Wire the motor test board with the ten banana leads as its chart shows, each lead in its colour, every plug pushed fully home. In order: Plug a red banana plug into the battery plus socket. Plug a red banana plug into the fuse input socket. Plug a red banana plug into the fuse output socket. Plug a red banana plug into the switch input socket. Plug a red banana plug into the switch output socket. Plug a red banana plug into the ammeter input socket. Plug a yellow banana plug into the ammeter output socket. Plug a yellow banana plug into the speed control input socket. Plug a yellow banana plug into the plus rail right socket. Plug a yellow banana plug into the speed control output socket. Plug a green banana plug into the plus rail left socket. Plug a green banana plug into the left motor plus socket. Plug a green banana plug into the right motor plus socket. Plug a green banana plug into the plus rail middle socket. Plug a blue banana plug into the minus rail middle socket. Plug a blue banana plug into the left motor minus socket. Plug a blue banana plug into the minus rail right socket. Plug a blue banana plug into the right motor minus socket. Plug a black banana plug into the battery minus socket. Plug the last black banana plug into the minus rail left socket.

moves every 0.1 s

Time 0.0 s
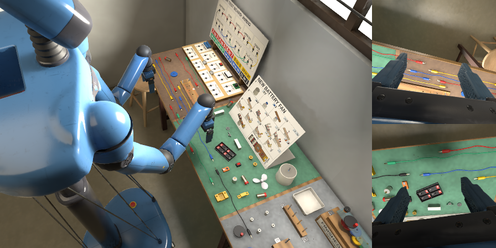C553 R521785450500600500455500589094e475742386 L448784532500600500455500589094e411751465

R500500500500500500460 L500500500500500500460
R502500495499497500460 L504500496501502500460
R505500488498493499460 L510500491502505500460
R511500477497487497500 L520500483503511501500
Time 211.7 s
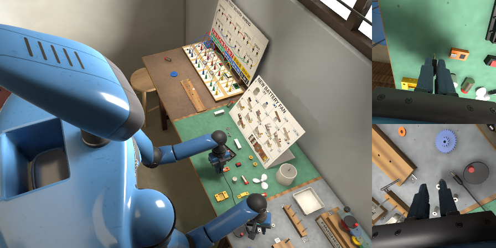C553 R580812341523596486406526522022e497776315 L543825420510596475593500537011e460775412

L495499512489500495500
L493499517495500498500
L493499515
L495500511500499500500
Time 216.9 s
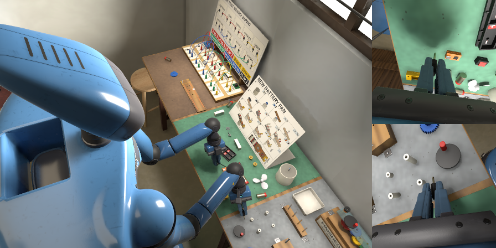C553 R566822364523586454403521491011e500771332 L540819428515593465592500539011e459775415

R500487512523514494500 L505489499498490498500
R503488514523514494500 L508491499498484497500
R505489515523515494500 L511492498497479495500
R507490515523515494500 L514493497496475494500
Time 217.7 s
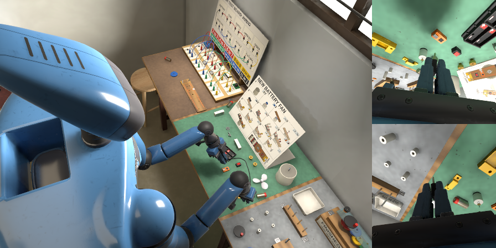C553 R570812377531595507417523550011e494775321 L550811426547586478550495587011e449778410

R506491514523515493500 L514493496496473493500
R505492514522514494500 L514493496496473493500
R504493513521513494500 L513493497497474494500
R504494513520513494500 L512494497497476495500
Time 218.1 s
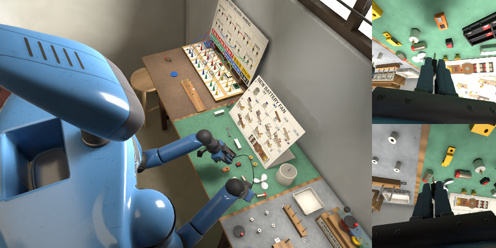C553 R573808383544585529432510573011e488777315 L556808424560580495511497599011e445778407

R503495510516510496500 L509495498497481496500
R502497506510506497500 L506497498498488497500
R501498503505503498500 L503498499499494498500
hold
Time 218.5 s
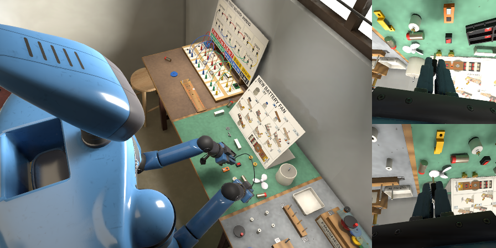C553 R574807386552577538441500581011e484778312 L559807423564577506491500600011e444778406

hold
hold
B500501500
L500500500 B500504500
R500500500 B500507500
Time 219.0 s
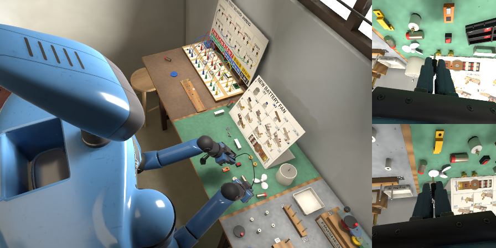C553 R574807386552577538441500581011e484778312 L559807424564577506490500600011e444778407

B501511500
B501515500
B501519500
B501522500
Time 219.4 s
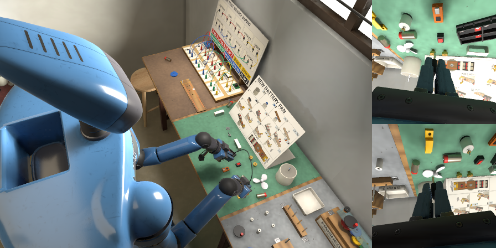C553 R572807392552577538441500581011e482778318 L557807430564577506491500600011e442778413

B501525500
B501529500
B501532500
B502536500
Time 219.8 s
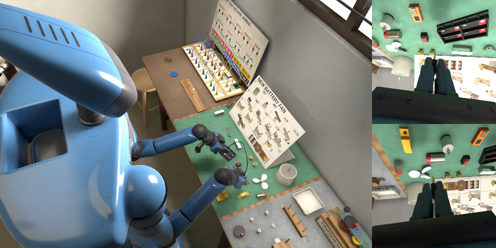C553 R568807404552577538441500581011e478778330 L552807442564577506491500600011e438778424

B502539500
B502542500
B502544500
B502548499
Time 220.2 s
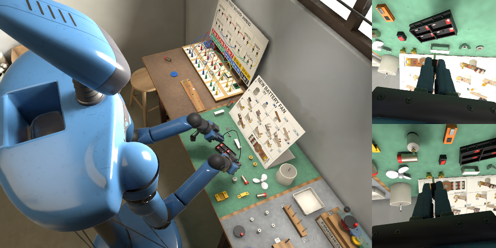C553 R563807419552577538441500581011e472778347 L547807457564577506491501600011e432778442

B502550499
B503552500
B503554500
B503558500
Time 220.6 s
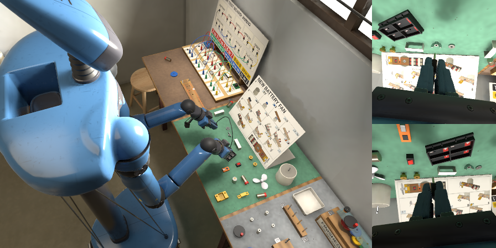C553 R555807440552577538441500581011e465778369 L540807478564577506491500600011e425778463

B502559500
B503560500
B503562500
B503563500
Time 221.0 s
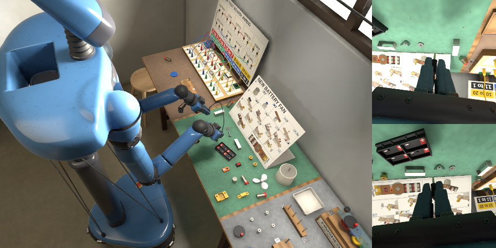C553 R547807465552577538441500581011e456778394 L532807503564577506491501600011e416778489

B503564500
B503565500
B503566499
B503566499
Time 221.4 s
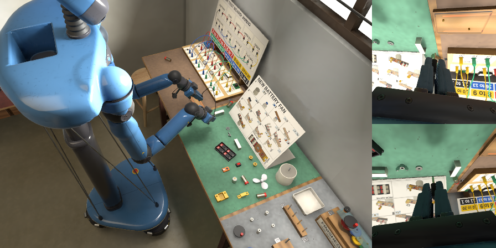C553 R537807495552577538441500581011e447778422 L522807533564577505491501600011e407778516

B503566500
B503567500
B503567500
B503566500
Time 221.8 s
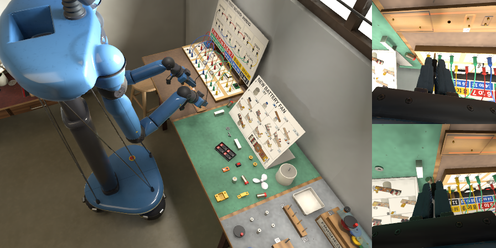C553 R527807523552577538441500581011e437778450 L512807561564577505491501600011e397778544

B503564500
B503564500
B503563500
B503562499
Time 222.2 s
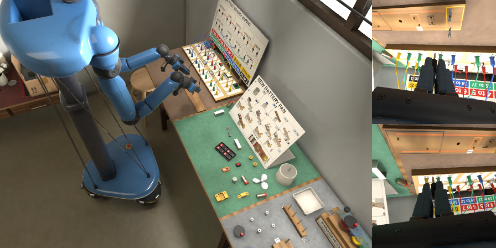C553 R519807547552577538441500581011e428778476 L504807585564577505491501600011e388778571

B503561499
B503559500
B502557500
B502555500
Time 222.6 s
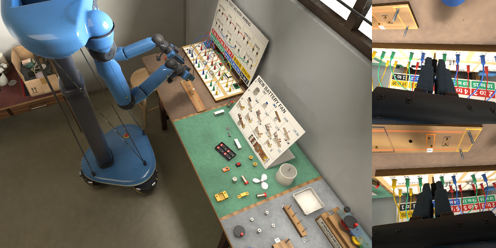C553 R510807575552577538441500581011e420778501 L495807613564577505491501600011e380778595

B503553500
B503550500
B502547500
B502545500
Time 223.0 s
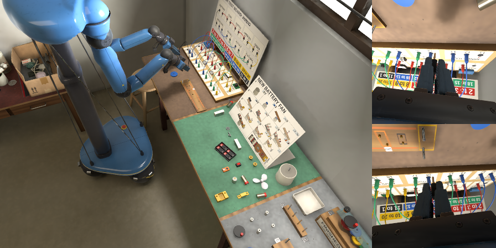C553 R503807596552577538441500581011e413778522 L488807634564577505491501600011e373778617

B502542500
B502539500
B501535500
B501533500
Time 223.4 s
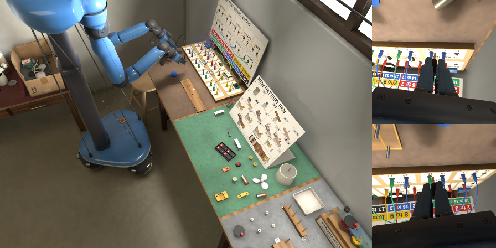C553 R498807611552577538441500581011e407778539 L483807649564577505491501600011e367778633

B501529500
B502526499
B501522500
B501519500
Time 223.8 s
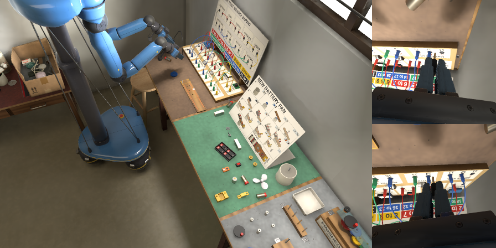C553 R493807624552577538441500581011e403778550 L478807661564577505491501600011e364778644

B501515500
B501511500
B500508500
hold
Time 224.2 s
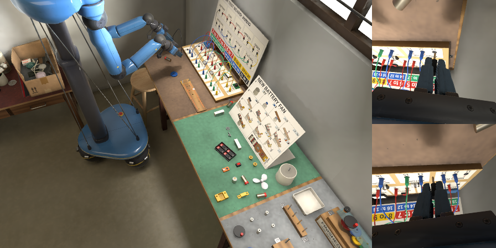C553 R492807629552577538441500581011e402778555 L477807666564577505491501600011e362778649

hold
hold
hold
hold
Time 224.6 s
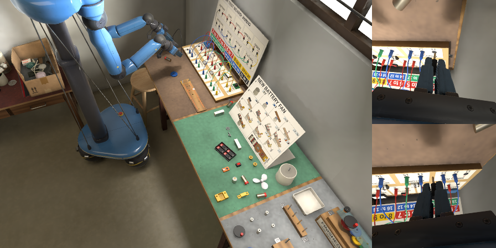C553 R492807629552577538441500581011e402778555 L477807666564577505491500600011e362778650

hold
R500501504 L506501503
R500502508 L515501505
R501504514 L527502508
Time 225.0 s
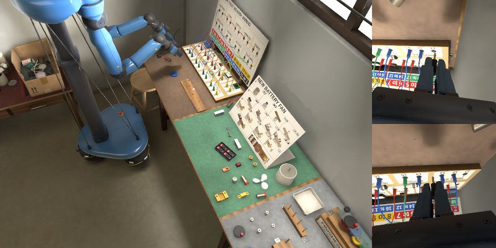C553 R491807630552577538442500581011e402778556 L479807667564577505491501600011e365778650

R501506519 L536505511
R502507523500499500500 L542505513
R501507525 L544505514500499500500
R501507525 L544505514
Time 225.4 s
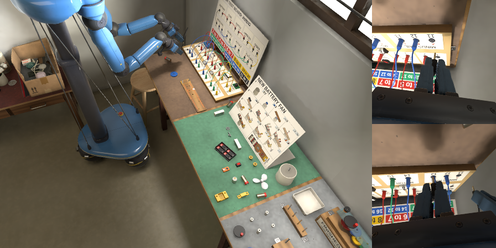C553 R492811640552577538441500581011e406777561 L498810673564577505491501600011e382774654

R501507524 L543505514
R500506522500499500500 L542505514
R500505520 L538506512
R500504515 L530508509
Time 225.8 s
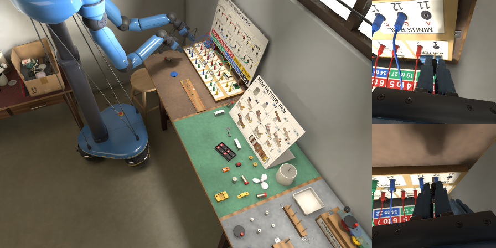C553 R493814650552577538440500580011e410775567 L516813679564577506490501600011e400765658

R500502509 L521511506
L513513503
L508513500
L505510499
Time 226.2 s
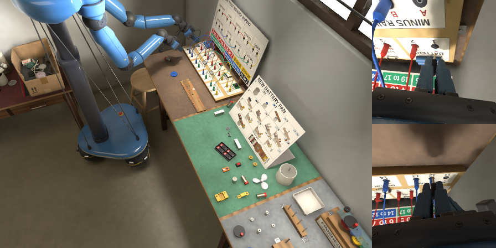C553 R493814652551577538440500580011e411774569 L523817681564577506490501600011e408760660

L503507500
hold
hold
hold
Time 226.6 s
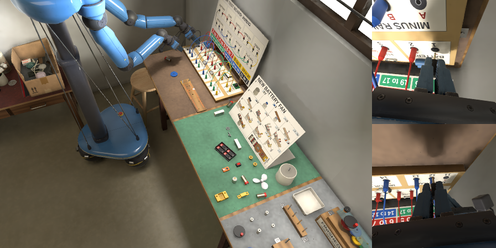C553 R493814652551577538440500580011e411774569 L524820680564577506490501600011e410759660

hold
hold
L500500499
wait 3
L500501499
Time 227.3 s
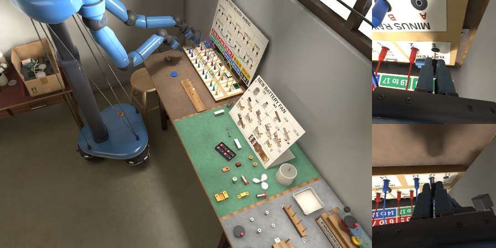C553 R493814652551577538440500580011e411774569 L524820680564577506490501600011e410759660

L500503499
L500505500
L500506500
L500506500
